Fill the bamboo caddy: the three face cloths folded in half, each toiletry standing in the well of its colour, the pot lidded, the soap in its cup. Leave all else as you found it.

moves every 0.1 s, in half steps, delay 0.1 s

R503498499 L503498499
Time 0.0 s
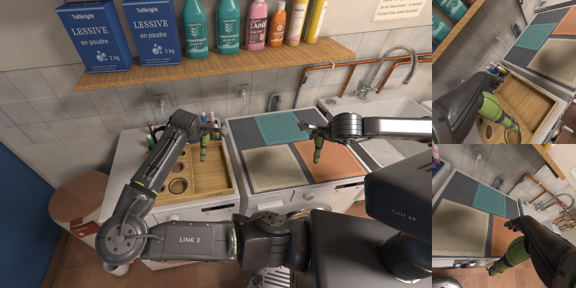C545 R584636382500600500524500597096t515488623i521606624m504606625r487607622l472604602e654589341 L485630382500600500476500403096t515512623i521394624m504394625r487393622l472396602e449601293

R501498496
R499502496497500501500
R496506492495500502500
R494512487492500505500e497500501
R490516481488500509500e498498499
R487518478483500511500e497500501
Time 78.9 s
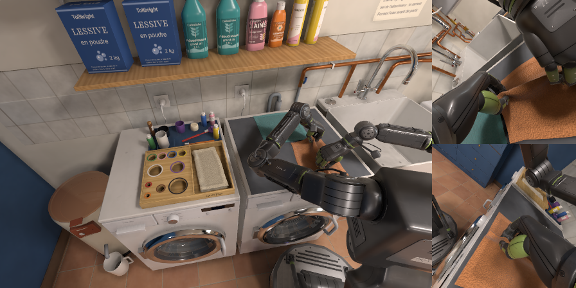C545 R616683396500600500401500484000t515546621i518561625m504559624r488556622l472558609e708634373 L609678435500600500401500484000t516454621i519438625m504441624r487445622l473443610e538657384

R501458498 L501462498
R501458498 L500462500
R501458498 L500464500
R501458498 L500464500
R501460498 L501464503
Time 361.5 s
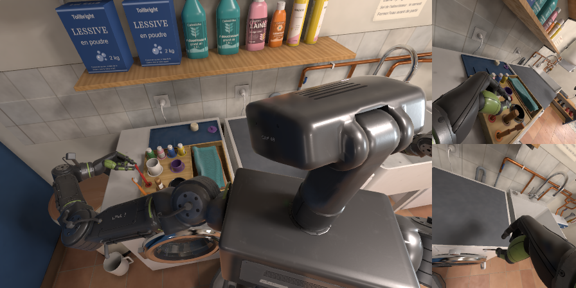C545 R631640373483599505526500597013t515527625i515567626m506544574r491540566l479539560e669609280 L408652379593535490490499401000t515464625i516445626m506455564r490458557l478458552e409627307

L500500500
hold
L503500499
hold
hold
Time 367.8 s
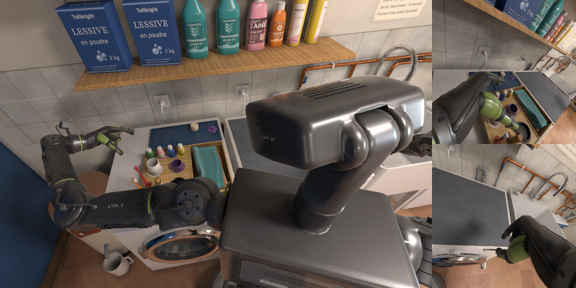C545 R631640373484599505526500597013t515527625i515567626m506544574r491540566l479539560e669609280 L405632395588547496495500400096t515511623i524397625m506394626r490460566l478461560e406617315

L527498518499500508500t500496501i500502500m500504500
L534500523501500509500t500493502i500499500m500502500r500500499l501500499
L541500528501498509500t500495501i500500499m500504500r501500500l501500500
L545502533500498511500i500499499m500504500r501500500
L550504537502498511500t500498500i500500499m500504500r500500501
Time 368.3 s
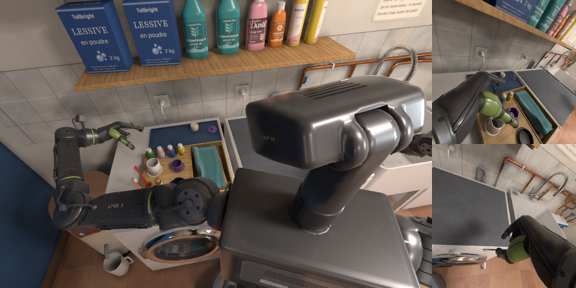C545 R631640373484599505526500597013t515527625i515567626m506544574r491540566l479539560e669609280 L413633401584554496496500400090t515505625i523402627m506399625r490460566l479461559e406616314

L555506541502498513500i500498499m500505500r499500500
L557508542501496515500t500493500i500502498m500505500
L557508542501498515500i501503498m500505500
L557510542502498513500t499507499i501492498m500505500
L557512542501498515500m500505500
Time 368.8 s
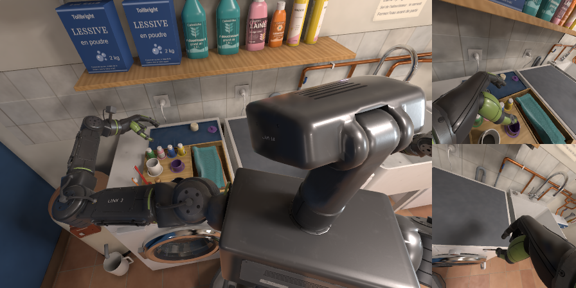C545 R631640373484599505526500597013t515527625i515567626m506544574r491540566l479539560e669609280 L430637414576565498498500400079t515500625i524405626m506407625r490460566l479461560e406613318

L556512539502500518500t500508499i500491499m500505500
L556514539501502520500t500501500i499499500m500501500
L558518540501502520500t500495501i499504501m500501500r500500499l500500499
L558522540501502520500t500495500i500504500m500505500r501500500l499500500
L557524537501502520500t500490500i500511500r501500500l500501500
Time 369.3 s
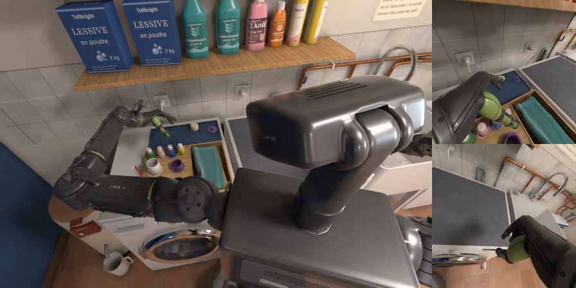C545 R631640373483599505526500597013t515527625i515567626m506544574r491540566l479539560e669609280 L444642425564577498497500400086t515505625i523399626m506410625r490460566l479461559e406607326

L555526537502502518500t500492499i500510499m500505500r500500501l500500501
L556528539502502518500t500491500i500511500m500505500l501500500
L554530539501502520500t500490500i500511500
L552528538503502520500t500498500i500501500r500500499
L549528541503500520500t500495500i500502500m500504499r500500497l500500498
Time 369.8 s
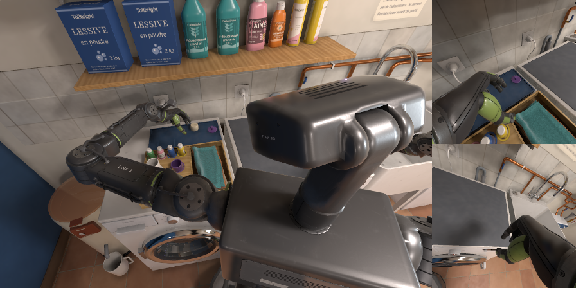C545 R631640373483599505526500597013t515527625i515567626m506544574r491540566l479539560e669609280 L460651437548588497494500400058t515491625i523416626m506419626r490460566l479461560e411598344

L549530541501500520500t500494500i500504500m500504500r500500499l499500500
L546528542501502520500t500492500i500505500r500500501l500500501
L545526546503502520500t500497500i500505500m500503501l500500501
L542528549503502520500t500497500i500505500m500502500
L541528551503502520500t500496500i500505500m500502500e553500566
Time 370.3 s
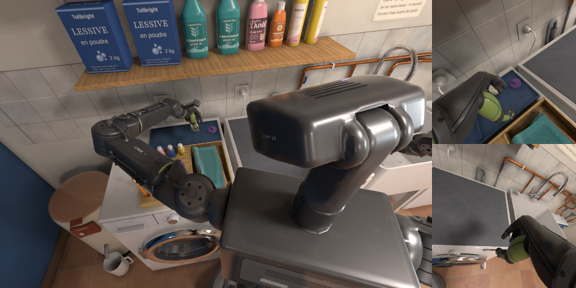C545 R632640373483599505526500597013t515527625i515567626m506544574r491540566l479539560e669609280 L472661450530595497492500400048t515485625i523421626m506424626r490460566l479461560e423593363

L541528553503502522500t500500499i500501500
L536528553503502522500t500496499i500502499m500504499r500500499l500500499
L533528550503502520500i500503500m500502500r499500500l501500500
L529530544504502518500t500496500i500503500m500502500r500500499l501500499
L524528539503502516500t500498500i500503500r500500501l501500500
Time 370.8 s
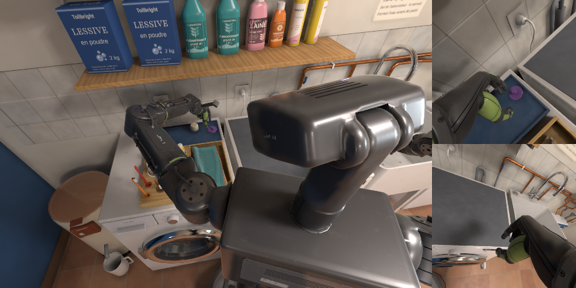C545 R632640373483599505526500597013t515527625i515567626m506544574r491540566l479539560e669609280 L481670465511599499490500401039t515480624i523425625m506427625r490460566l479461559e440595378

L519526530503500514500t500498500i500501500m500502500r500499500
L515526523502500511500t500501500m501500500r500500501l500500501
L511524517501500509500t500500501i500501500
L508520513502500507500m500499500e523522513
L505514508
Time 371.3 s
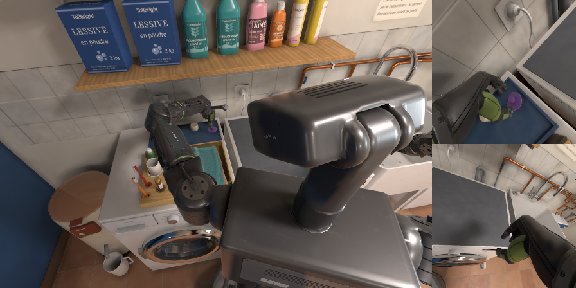C545 R632640373483598505526500597013t515527625i515567626m506544574r491540566l479539560e669609280 L485678472501600499490500401037t515480625i523427625m507427625r490460567l479461560e450600385

L503506503
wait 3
Lt500500499
L497498497
L495498496
hold
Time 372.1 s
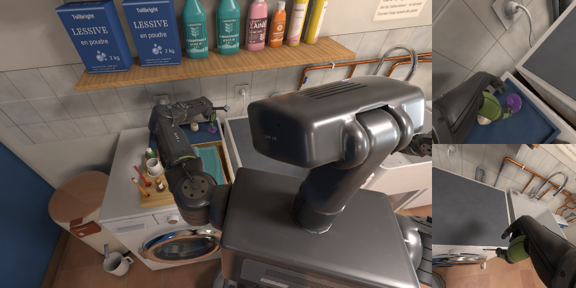C545 R632640373483598505526500597013t515527625i515567626m506544574r491540566l479539560e669609280 L485679472500600500490500401037t515479624i523427625m506427625r490460567l479461560e451601385

hold
hold
L499502496t500498500i500501500m500502500r500500499l500500499
L499506496t500495499i500502499m500503499r500500497l500500498
L498510495t500499500i501500500m500501500r500500499l500500499
L499512496t500496500i500502500m500502500r500500499l500500499
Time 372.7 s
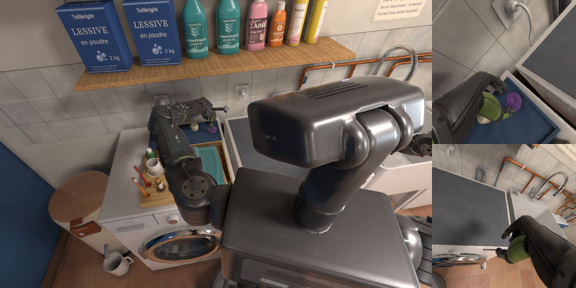C545 R632640373483598505526500597013t515527625i515567626m506544574r491540566l479539560e669609280 L484680472501600500490500401032t515476624i523429625m506429625r490460565l479461559e451602385

L499514496t500501501i500499501m500500501r500500501l500500501
L499516497t500496500i500502500m500503500r500499500l501500500
L499514497t500499500i500501500m500501500r500500501l501500501
L501510498t500494499i500503499m500504499r500500499l500500499
L501504498t500499500i500501500m500501500r500500501l500500501
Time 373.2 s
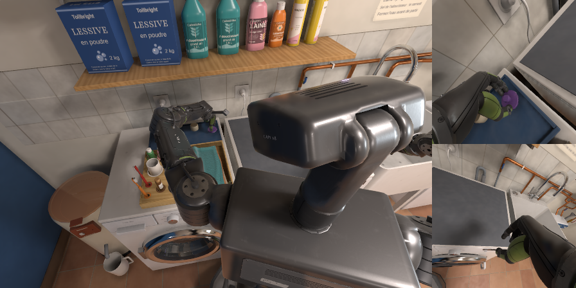C545 R632640373483598505526500597013t515527625i515567626m506544574r491540566l479539560e669609280 L484684471500600500490500401029t515474624i524430625m506431625r490460565l479461559e452604385

L499502497t500502500i500501500m501500500
hold
Lm500499500
hold
hold
Lt500496500i500504500m500505500
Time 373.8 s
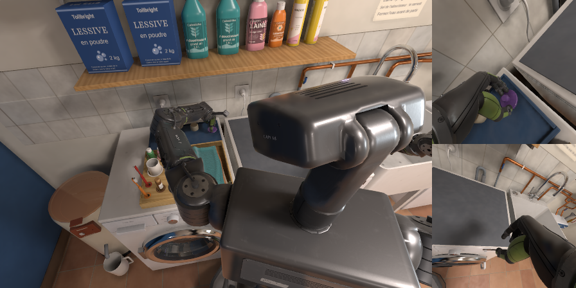C545 R632640373483598505526500597013t515527625i515567626m506544574r491540566l479539560e669609280 L484685471500600500490500401029t515475624i524431625m506431625r490460566l479461560e452604385

hold
Li500504500m500505500
Lt500497500i500504500m500505500
Lt500497500i500504500m500505500
Li500504500m500505500
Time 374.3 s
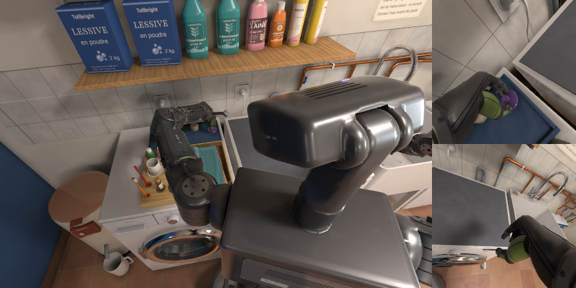C545 R632640373483598505526500597013t515527625i515567626m506544574r491540566l479539560e669609280 L484685471500600500490500401017t515470624i524437625m506439625r490460566l479461560e452604385

Lt500497500i500504500m500505500
Lt500502500i500504500m500500499
Li500504500m500499499
Li500505500
Li500505500
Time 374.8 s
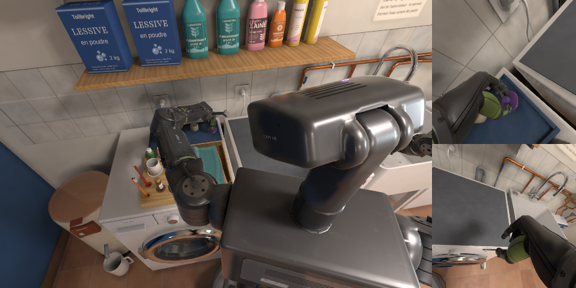C545 R632640373483598505526500597013t515527625i515567626m506544574r491540566l479539560e669609280 L484685471500600500490500401016t515472624i524442625m506440625r490460566l479461560e452604385

Lt500495499i499501499m500502499r500500499l500500499
Lt501493499r500500497l500500498
Ll501500497
Li500502499m500502500r500500497
Lt500495499i500504499m500503499r500500497l501499497
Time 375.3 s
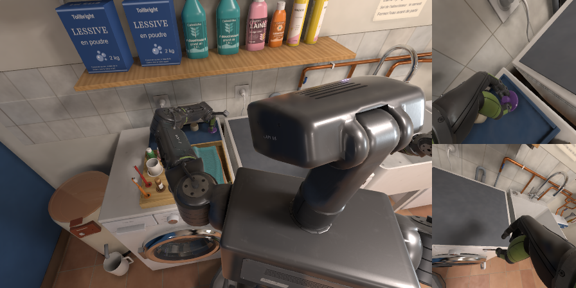C545 R632640373483598505526500597013t515527625i515567626m506544574r491540566l479539560e669609280 L484685471500600500490500401014t515470624i523442625m506440625r490460563l479461557e452604385

Lt500494499i499505499m500504499r500500497
Li499504499r500500497l500500498
Lt500493498r500500497l500500498
Lt500492498i500504499l500500498
Lm499504499r500499498l500499498
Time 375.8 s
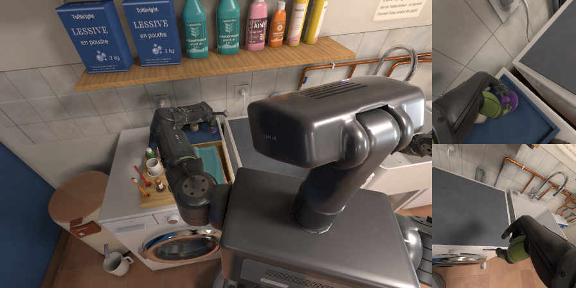C545 R632640373483598505526500597013t515527625i515567626m506544574r491540566l479539560e669609280 L484685471500600500490500401012t515469624i524443625m507441625r490460559l479460554e452604385

hold
hold
L501492498r499499499l500499499
L499486497
L499480496
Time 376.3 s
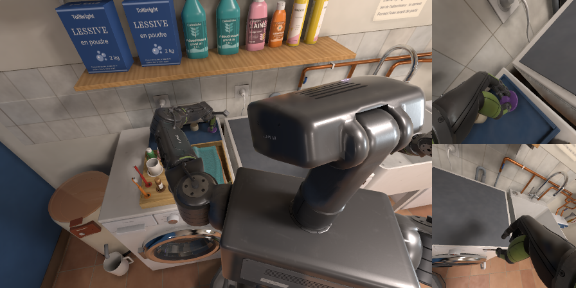C545 R632640373483598505526500597013t515527625i515567626m506544574r491540566l479539560e669609280 L484684471500600500490500401011t515469624i524444625m506442625r490458557l478459552e452604385

L499476496r500499499
L499470496
L498468495
L498464489
L496460482e484472492
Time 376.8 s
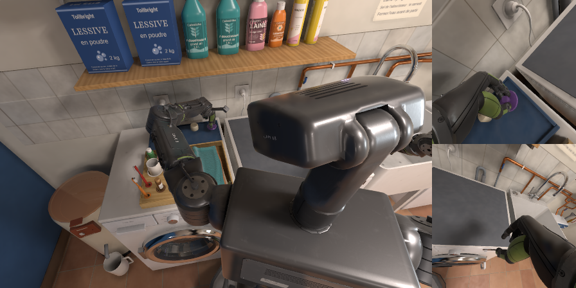C545 R632640373483598505526500597013t515527625i515567626m506544574r491540566l479539560e669609280 L484676470501600500490500401011t515469624i524444625m506442625r490458557l478459552e448600384

L493458472
L492460463
L490466458
L488472455
L487478453
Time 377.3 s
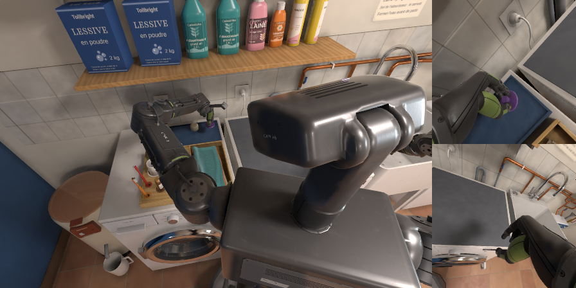C545 R632640373483598505526500597013t515527625i515567626m506544574r491540566l479539560e669609280 L482667461500600500490500401011t515469624i524444625m506442625r490458557l478459552e439593377

L484480450
L481480446e463488467
L479484446t502492498m500504498e460492462
L477488445t502491498i498504499m500505498r500499499e460510462
L477490445t502492498e458518457
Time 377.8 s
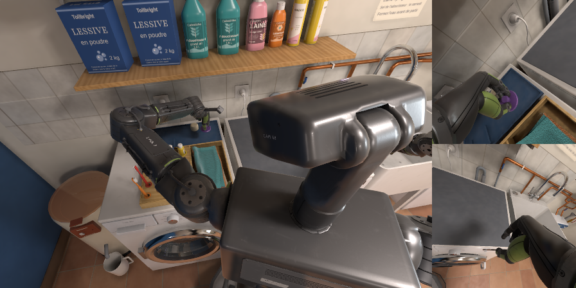C545 R632640373483598505526500597013t515527625i515567626m506544574r491540566l479539560e669609280 L477662447500600500490501401011t515469624i524444625m506442625r490457556l478459552e427592367

L477494447t501493498m500504498
L476496449
L474498448i500504498m500503498
L473498450t500493498
L471498449
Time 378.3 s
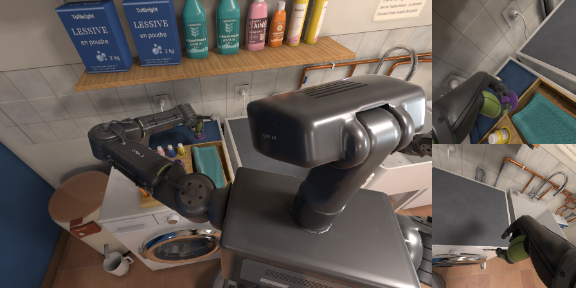C545 R632640373483598505526500597013t515527625i515567626m506544574r491540566l479539560e669609280 L470662433500600501489501401011t515469624i524444625m506443624r490457556l478459551e416596354

L469498451
L469500451
L469500451
L468500452
L468500454498500499500
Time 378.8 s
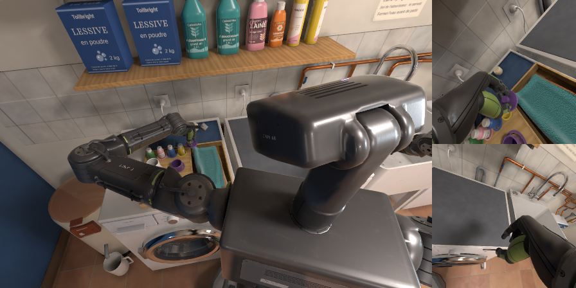C545 R631640373483598505526500597013t515527625i515567626m506544574r491540566l479539560e669609280 L461662420500600501490501401011t515469624i524444625m506443624r490457556l478459551e409601338

L465500456
L464502457
L464504457e490524439
L462506459e494526440
L464510464e497522448
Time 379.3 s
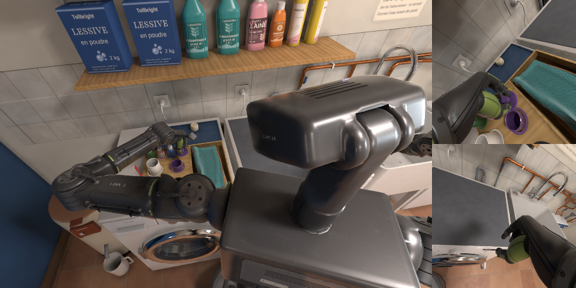C545 R631640373483598505526500597013t515527625i515567626m506544574r491540566l479539560e669609280 L451663408500600500490500401011t515469624i524444625m506443624r490457556l478459551e405607322

L470512470
L478510479
L485510488
L492510493
L496510494
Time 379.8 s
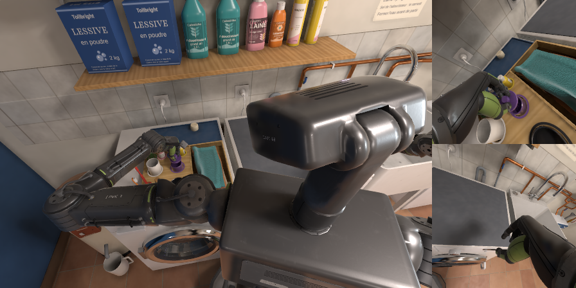C545 R631640373483598505526500597013t515527625i515567626m506544574r491540566l479539560e669609280 L445667403500600500490500401011t515469624i524444625m506443624r490457556l478459551e405609314

L497508497
L498506499
hold
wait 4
L503498499
hold
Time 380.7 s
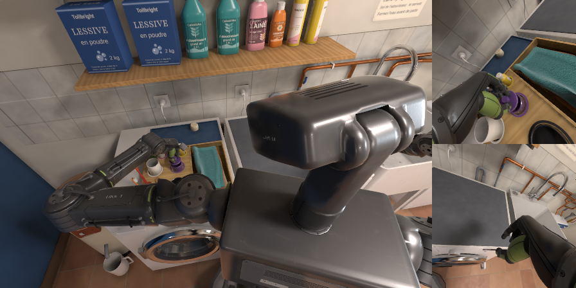C545 R631640373483599505526500597013t515527625i515567626m506544574r491540566l479539560e669609280 L444669403500600500490500401011t515469624i524444625m506443624r490457556l478459551e405609314

L503498499
hold
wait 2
L501498498498500499500
hold
L501500496497500501500
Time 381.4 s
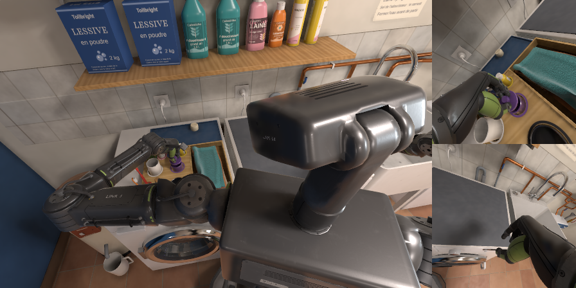C545 R631640373483599505526500597013t515527625i515567626m506544574r491540566l479539560e669609280 L445669403501600499490499401011t515469624i524444625m506443624r490457556l478459551e405609314

L501500496497500501500
L501500498496500501500
L501502498
L501504498
L499506497
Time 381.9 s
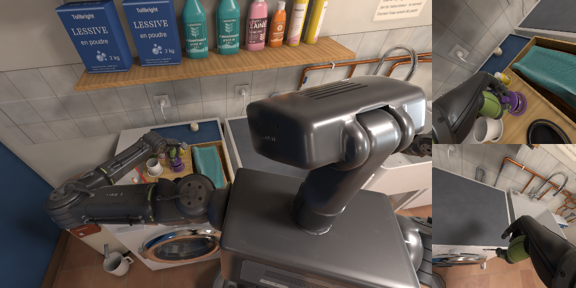C545 R631640373483599505526500597013t515527625i515567626m506544574r491540566l479539560e669609280 L445670402500600496489496401011t515469624i524444625m506443624r490457556l478459551e405608315

L499506497
L501506498
L501506498
L501504498
L501502498
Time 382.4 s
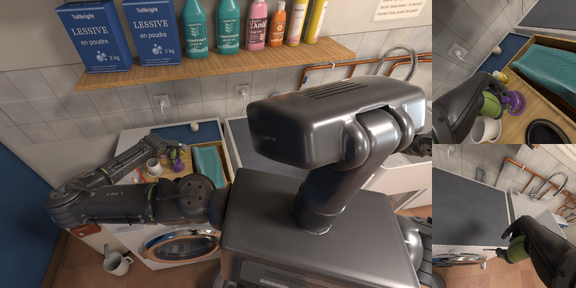C545 R631640373483599505526500597013t515527625i515567626m506544574r491540566l479539560e669609280 L445672402500600496490496401011t515469624i524444625m506443624r490457556l478459551e405608316

hold
L500500500
hold
hold
hold
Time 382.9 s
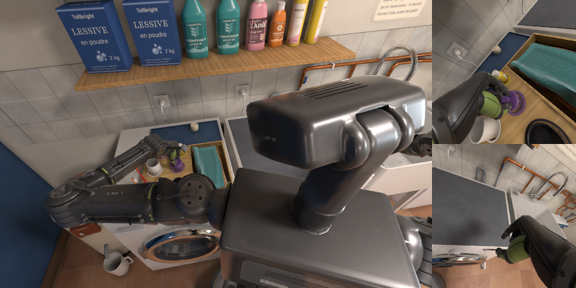C545 R631640373483599505526500597013t515527625i515567626m506544574r491540566l479539560e669609280 L445672402500600496490496401011t515469624i524444625m506443624r490457556l478459551e405608316

L501498498
L501500498
hold
L501500498
L501500498
Lt499493499i499503500
hold
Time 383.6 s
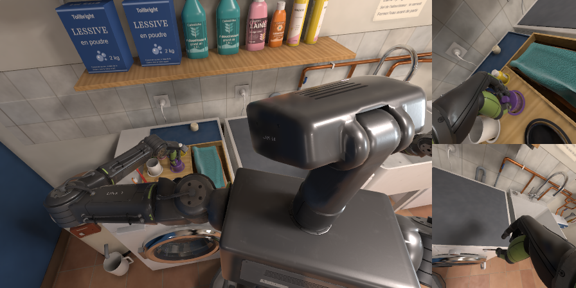C545 R631640373483599505526500597013t515527625i515567626m506544574r491540566l479539560e669609280 L445673402500600496490496401011t515469624i524444625m506443624r490457556l478459551e405608316

hold
L500500500
hold
Lt501495499i500502499m500503499
Lt500498500i500501500m500501500
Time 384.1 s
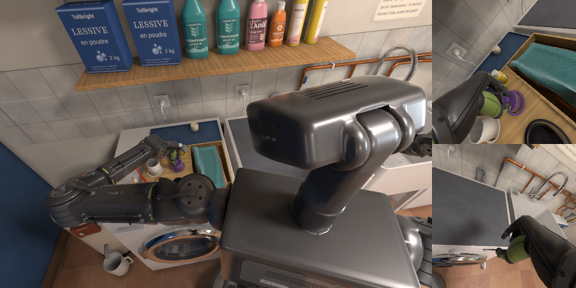C545 R631640373483598505526500597013t515527625i515567626m506544574r491540566l479539560e669609280 L445673402500600496490496401011t514469624i524444626m506442625r490457556l478459551e405608316

Lt500501500i500499500m500499500
Lt500503500i500496500m500497500
Lt500505500i500494500m500495500
Lt501513500i500484500m500485500r500502503l500501502
L501498498t501509500i500480499m500487500r500503504l501502506
